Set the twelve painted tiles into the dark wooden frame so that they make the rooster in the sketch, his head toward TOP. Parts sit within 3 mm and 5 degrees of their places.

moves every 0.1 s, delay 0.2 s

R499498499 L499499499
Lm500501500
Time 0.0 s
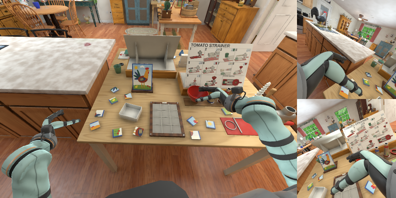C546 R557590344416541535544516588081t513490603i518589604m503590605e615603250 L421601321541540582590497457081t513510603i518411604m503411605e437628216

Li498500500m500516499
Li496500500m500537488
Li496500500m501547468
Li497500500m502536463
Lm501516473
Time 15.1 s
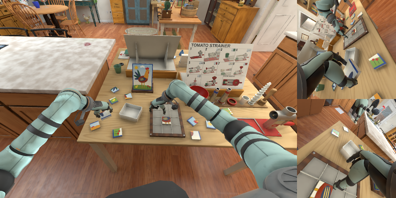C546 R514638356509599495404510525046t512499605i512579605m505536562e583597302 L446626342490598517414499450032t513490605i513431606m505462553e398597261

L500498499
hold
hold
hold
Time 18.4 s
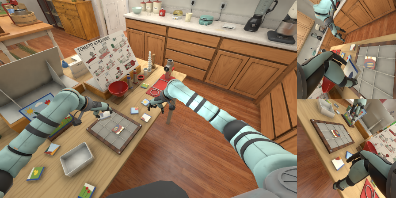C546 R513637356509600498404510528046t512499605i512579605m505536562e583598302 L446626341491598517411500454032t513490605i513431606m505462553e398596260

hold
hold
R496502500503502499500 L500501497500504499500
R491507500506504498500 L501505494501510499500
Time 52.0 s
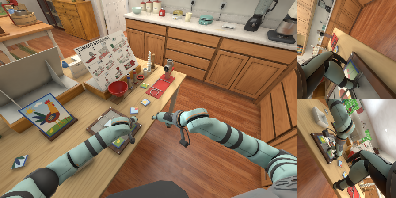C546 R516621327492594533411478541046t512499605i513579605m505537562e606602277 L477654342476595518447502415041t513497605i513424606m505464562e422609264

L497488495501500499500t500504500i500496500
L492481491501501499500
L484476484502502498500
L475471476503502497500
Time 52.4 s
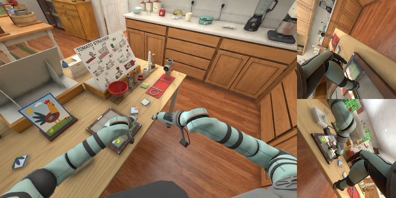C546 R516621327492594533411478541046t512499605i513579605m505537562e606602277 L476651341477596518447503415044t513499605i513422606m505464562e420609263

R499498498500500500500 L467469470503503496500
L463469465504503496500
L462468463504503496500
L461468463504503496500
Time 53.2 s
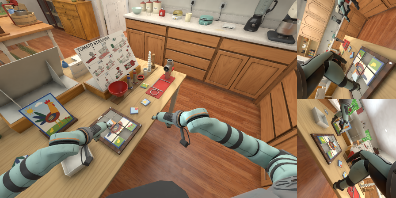C546 R516621327492594533411478541046t512499605i513579605m505537562e606602278 L449626315490594531441519422047t513501605i513420606m505464562e388601238

R501499500 L491492491
L497496496500500500500
hold
L500499499
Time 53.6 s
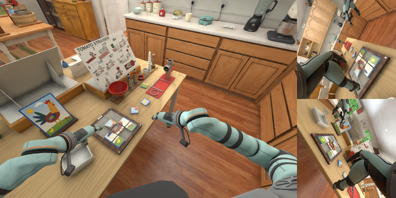C546 R516621327492594533411478541046t512499605i513579605m505537562e606602278 L443621310492594534439522424047t513501605i513420606m505464562e379593228

hold
B501499500
B503495502
B505488504
B508482507
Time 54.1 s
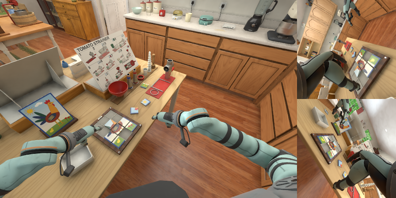C546 R516621327492594533411478541046t512499605i513579605m505537562e607602278 L443621309492594533440522423047t513501605i513420606m505464562e379593228

L504498501500500500500 B511476509
B514470511
B517464513
B519459516
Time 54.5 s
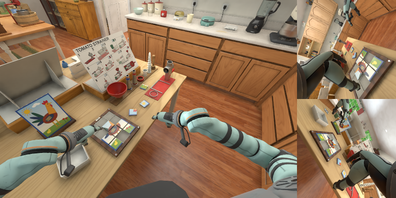C546 R517621328493594533411479541046t512499605i513579605m505537562e607602278 L444621310492594534440522423047t513501605i513420606m505464562e380593228

B521455517
B523451519
B525447520
B527443521
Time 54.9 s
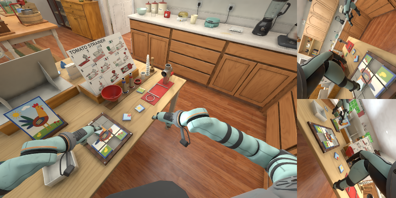C546 R516621328492594533411479541046t512499605i513579605m505537562e607602278 L443621310493594533440523423047t513501605i513420606m505464562e379593228

B529441523
B530439524
B530437524
B531435524
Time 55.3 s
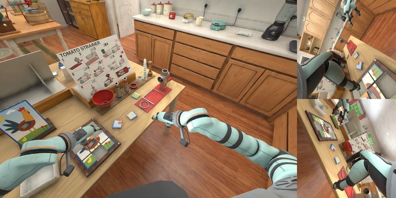C546 R516621328492594533411478541046t512499605i513579605m505537562e606602278 L443621310492594534440522423047t513501605i513420606m505464562e379593228

B531435524
B531435525
B531436525
B530437524
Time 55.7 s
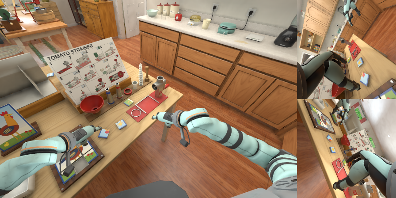C546 R516621327492594533411478541046t512499605i513579605m505537562e606602278 L443621309492594533440522423047t513501605i513420606m505464562e379593228

B529439523
B528442522
B526445521
B524448519
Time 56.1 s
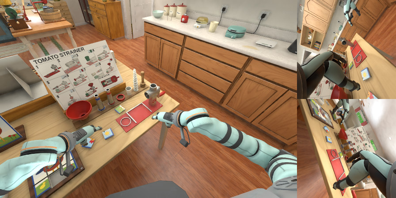C546 R516621327492594533411478541046t512499605i513579605m505537562e606602278 L443621309492594533440522423047t513501605i513420606m505464562e378593227

B523452518
B521457517
B518462515
B515467512
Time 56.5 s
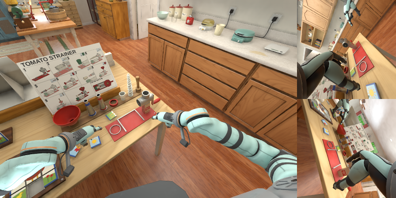C546 R516621327492594533411478541046t512499605i513579605m505537562e606602277 L443621309492594533440522423047t513501605i513420606m505464562e378593227

B513473510
B510479508
B507484506
R498498498 B504490504
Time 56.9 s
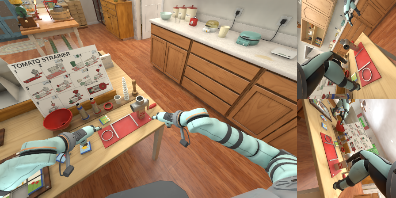C546 R516621327492594533411478541046t512499605i513579605m505537562e605602277 L443621309492594533440522423047t513501605i513420606m505464562e378593226

hold
hold
hold
hold
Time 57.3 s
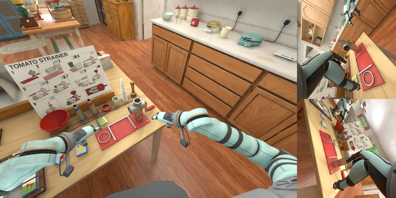C546 R516621327492594533411478541046t512499605i513579605m505537562e605602277 L442621309492594533440522423047t513501605i513420606m505464562e378593226

hold
hold
hold
hold
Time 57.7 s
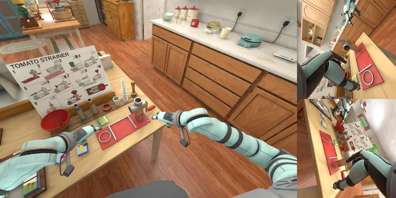C546 R516621327492594533411479541046t512499605i513579605m505537562e607602278 L443621309492594533440522423047t513501605i513420606m505464562e379593227

hold
hold
B500497502
B500492506
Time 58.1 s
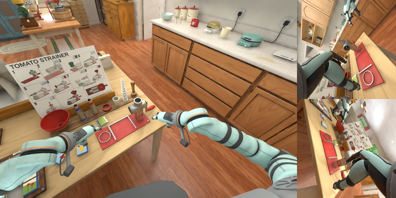C546 R516621327492594533411478541046t512499605i513579605m505537562e606602278 L443621309492594533440522423047t513501605i513420606m505464562e379593227

B499487509
B499482513
B499476517
B499471520
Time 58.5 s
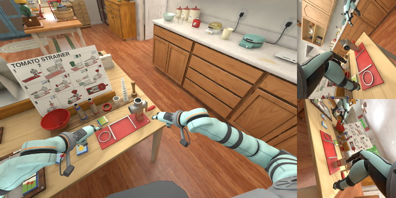C546 R517621327493594533411479541046t512499605i513579605m505537562e608602278 L443621309493594533440523423047t513501605i513420606m505464562e380593227

B499467523
B500462527
B500458530
B499454533
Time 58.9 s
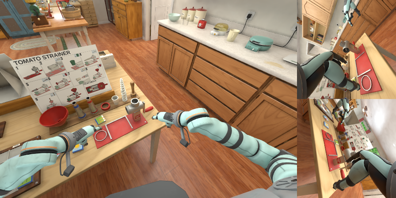C546 R516621327492594533411479541046t512499605i513579605m505537562e607602278 L443621309493594533440522423047t513501605i513420606m505464562e379593228

B499450536
B499446539
B499442541
B500439543
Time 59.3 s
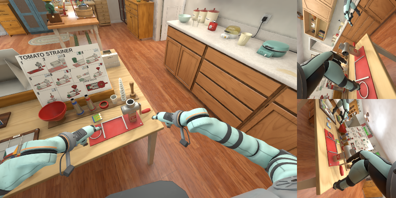C546 R516621327493594533411479541046t512499605i513579605m505537562e607602278 L443621309493594533440522423047t513501605i513420606m505464562e379593227

B500436546
B500434547
B500432548
B500430550
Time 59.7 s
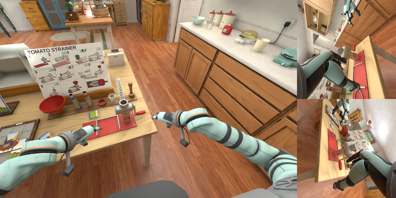C546 R516621328492594533411479541046t512499605i513579605m505537562e607602278 L443621310493594533440523423047t513501605i513420606m505464562e379593228

B500429551
B500427552
B500426552
B500426553
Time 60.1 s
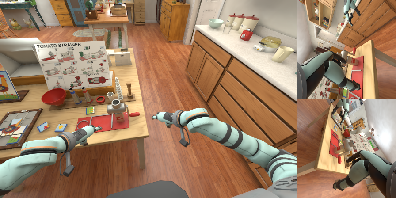C546 R516621328492594533411478541046t512499605i513579605m505537562e606602278 L443621310492594534440522423047t513501605i513420606m505464562e379593228

B500427553
B500427552
B500428551
B500429551
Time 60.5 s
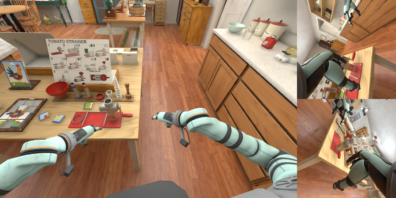C546 R516621328492594533411478541046t512499605i513579605m505537562e606602278 L443621310492594533440522423047t513501605i513420606m505464562e378593228

B500430550
B500432548
B500435546
B500437545
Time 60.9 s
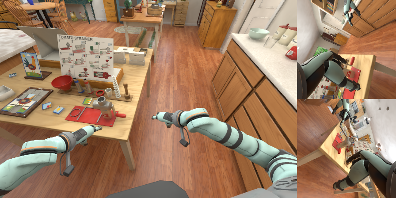C546 R516621328492594533411478541046t512499605i513579605m505537562e606602278 L443621310492594533440522423047t513501605i513420606m505464562e379593228

B499440543
B499443541
B500447538
B500450535
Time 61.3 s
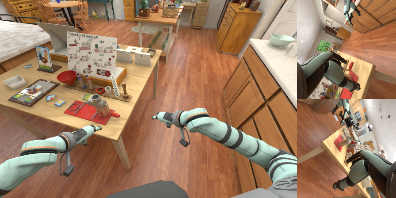C546 R516621327492594533411478541046t512499605i513579605m505537562e606602278 L443621309492594533440522423047t513501605i513420606m505464562e378593227

B499454532
B499459529
B499464526
B499468523
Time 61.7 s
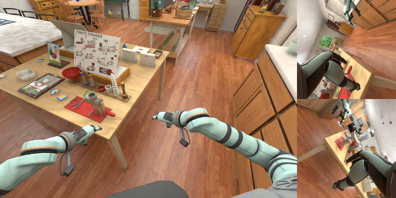C546 R516621327492594533411478541046t512499605i513579605m505537562e606602278 L443621309492594533440522423047t513501605i513420606m505464562e378593227

B499472520
B500478516
B500483512
B499488509
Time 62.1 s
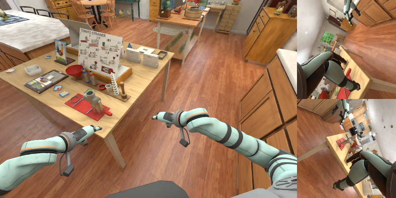C546 R516621327492594533411478541046t512499605i513579605m505537562e606602278 L443621309492594533440522423047t513501605i513420606m505464562e378593227

B499493505
hold
hold
hold
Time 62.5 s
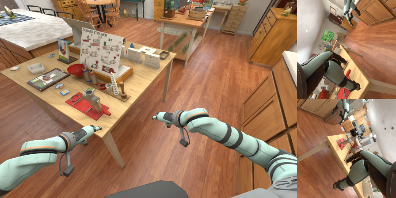C546 R516621327492594533411478541046t512499605i513579605m505537562e605602277 L443621309492594533440522423047t513501605i513420606m505464562e378593227

hold
hold
hold
hold
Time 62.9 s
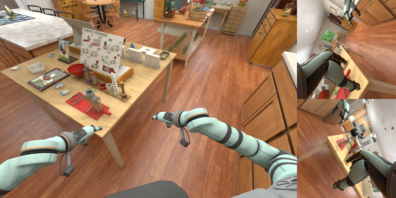C546 R516621327492594533411479541046t512499605i513579605m505537562e607602278 L443621309492594533440522423047t513501605i513420606m505464562e379593227

hold
hold
hold
B502498500
B504495500
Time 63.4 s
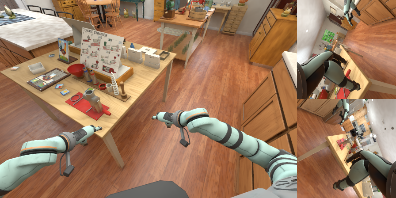C546 R516621327492594533411478541046t512499605i513579605m505537562e606602278 L443621309492594533440522423047t513501605i513420606m505464562e379593227

B506493500
B509490501
B512487501
B514485501
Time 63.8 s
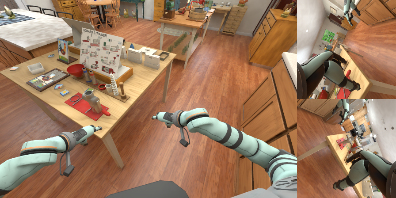C546 R516621328492594533411479541046t512499605i513579605m505537562e607602278 L443621310493594533440523423047t513501605i513420606m505464562e379593228

B516483501
B518480501
B521478501
B523475501
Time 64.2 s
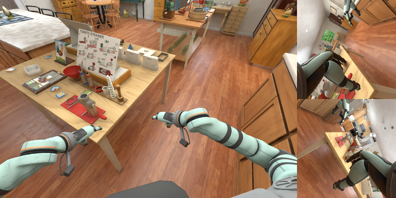C546 R516621327492594533411478541046t512499605i513579605m505537562e606602278 L443621310492594533440522423047t513501605i513420606m505464562e379593228

B525473502
B527471502
B529468502
B531466502
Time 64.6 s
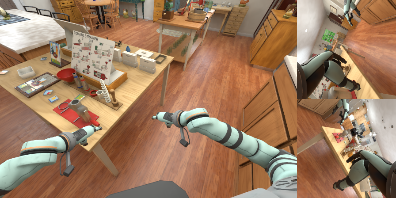C546 R516621328492594533411478541046t512499605i513579605m505537562e607602278 L443621310492594533440522423047t513501605i513420606m505464562e379593228

B533465502
B535463502
B537460502
B539458502
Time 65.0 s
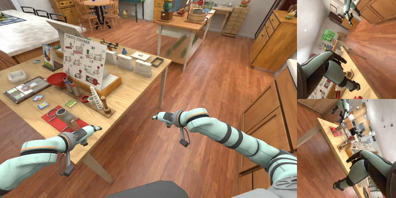C546 R516621327492594533411478541046t512499605i513579605m505537562e606602278 L443621310492594533440522423047t513501605i513420606m505464562e379593228

B540457502
B541455502
B543454503
B544452503
